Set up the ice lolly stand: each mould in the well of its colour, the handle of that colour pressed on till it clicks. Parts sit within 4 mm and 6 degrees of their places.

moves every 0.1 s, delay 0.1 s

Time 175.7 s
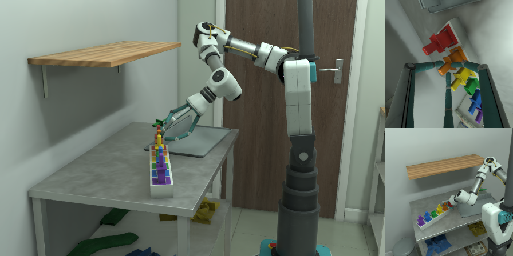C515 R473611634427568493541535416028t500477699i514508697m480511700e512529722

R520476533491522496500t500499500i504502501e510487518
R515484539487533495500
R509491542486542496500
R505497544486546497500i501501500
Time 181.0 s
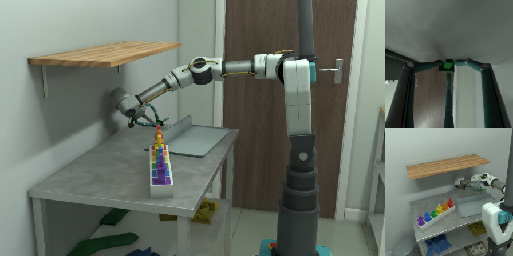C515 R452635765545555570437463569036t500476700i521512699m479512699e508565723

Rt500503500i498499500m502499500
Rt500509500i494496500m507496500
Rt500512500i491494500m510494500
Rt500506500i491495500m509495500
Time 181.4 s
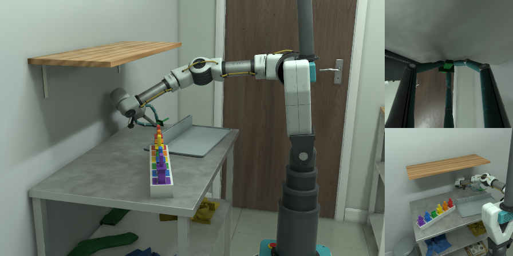C515 R452636765545555570437463569026t500482700i517510699m483509699e508566723

Rt500499499i501500500m504498500
Rt500506498i496495498m502499499
Rt500512497i490492496m507496497
Rt500516495i484489493m512493494
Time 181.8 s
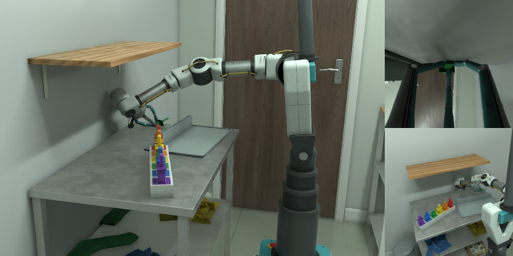C515 R452636765545555570437463569019t500484700i516511700m490505699e508566723

Ri483487493m511494495
R502494499t500512496i484484493
R502489498i486484494m506497498
R501481497m505498498
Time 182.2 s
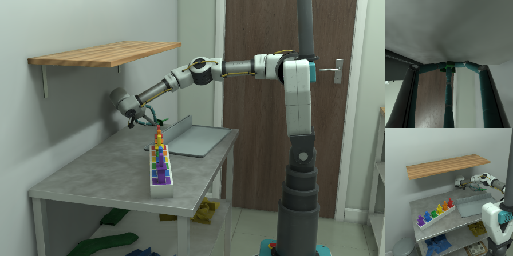C515 R452635765545555570437463569011t500487699i514513700m497502696e508565723

R501476496
R501474496i486483493m505499498
R501476497e501486499
R502483498
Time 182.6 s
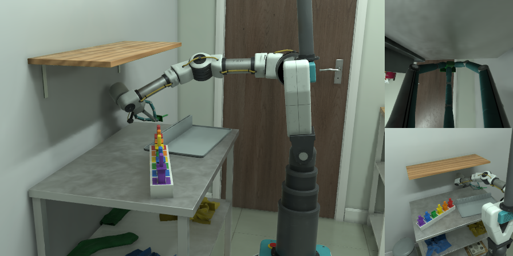C515 R452629765545555570437463569011t500487699i515512700m497502695e508561724

hold
Ri486482493m504500499
hold
hold
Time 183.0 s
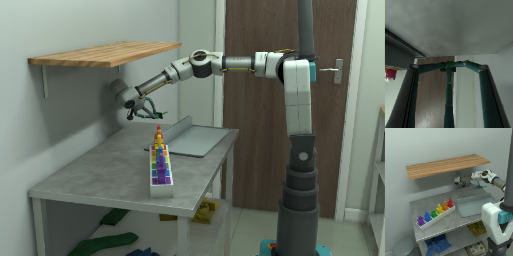C515 R452626764545555570437463569011t500486699i516512700m498502695e508558724

hold
R500494489500498500500
R499490478500494498500i486482493m502500500
R498486465499486495500
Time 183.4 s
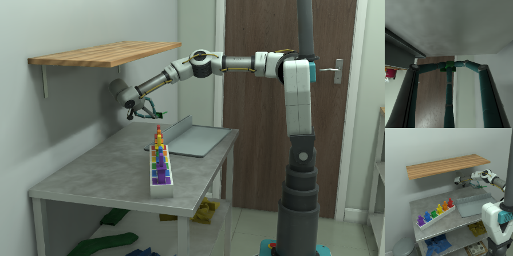C515 R452625763544555571437464568011t500486699i516511700m499502695e508558724

R498484455498478490500
R499484449497469485500e501471496
R500484444497464480500e502471493
R501483440497460476500e501470488
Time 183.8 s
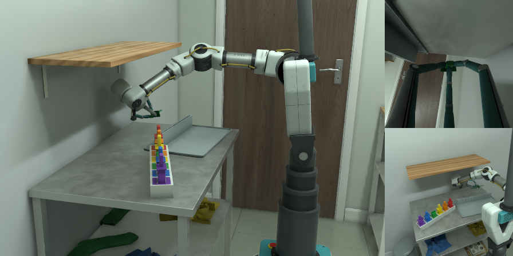C515 R450622753534553577422471555011t500486699i516511700m499502695e508551724

R501482436497459472500m501500500e501473483
R501481432498458469500e500475477
R502479428498458468500e500476475
R503478424499458466500m500501501e502476473
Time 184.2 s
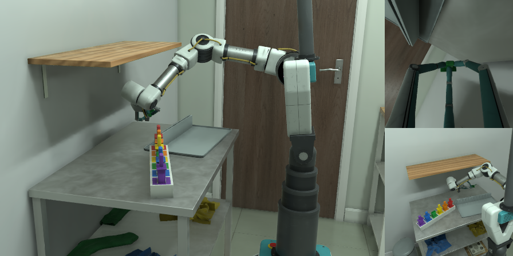C515 R448615732509549587401501510011t500486699i516511700m499502695e509541720

R504476421499458465500e502475468
R505475418500458464500e505467458
R507474417501459464500e508467458
R509475418502459464500e509470461
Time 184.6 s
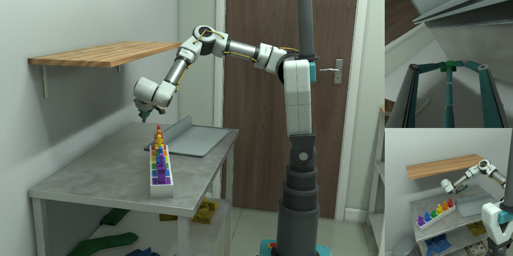C515 R447609711491550586410532471012t500486699i516511700m498503696e510532710

R511476419502458464500e509475468
R512476420503457465500
R514477421504457466500
R515478423505456467500t501512496m499500500
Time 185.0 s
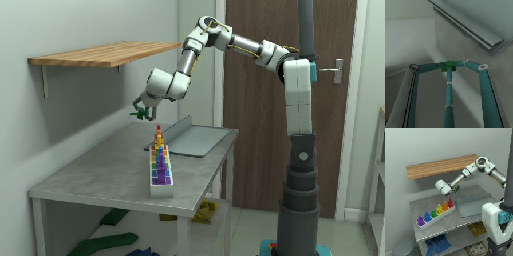C515 R449602682471557577456564437012t500486699i516511700m498503696e513523699

R515479426506456468500
R517481428508455470500e509486483
R518482431509454471500e509486483
R519484434511453473500
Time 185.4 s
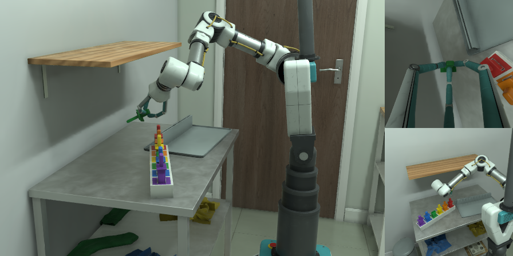C515 R453596658458564564512574434012t500486699i516511700m497503696e515518693

R520485437512452474500
R520487441513451476500
R520489444515451478500
R521491447517450480500
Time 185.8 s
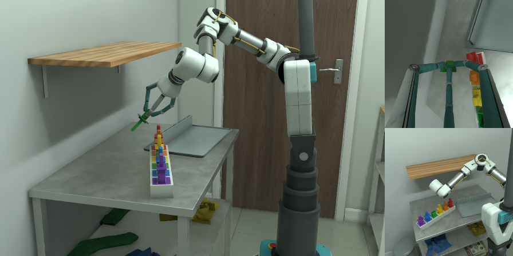C515 R458593640449570550555572457012t500486699i516511700m497503696e518514688

R521493450518450481500
R521494454519449483500
R520496458521449485500
R520497461522449487500
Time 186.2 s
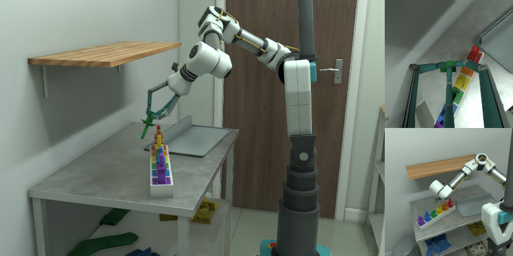C515 R464591621441574532580558514012t500486699i516511700m497503696e519513686

R519499464524449489500
R518500468524452491500
R516501471523455493500
R515503475521461494500
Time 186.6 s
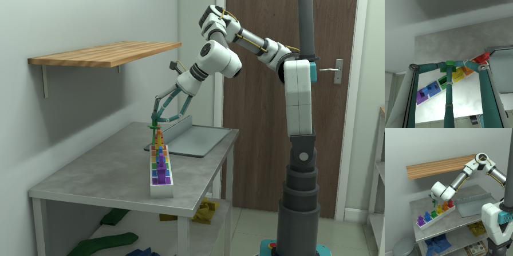C515 R469590609436575517564539566012t500486699i516511700m497503696e519512686

R513504478518466496500
R512506481514474497500
R510507484510481498500t501512496i485483493m500499500
R508505489506489499500
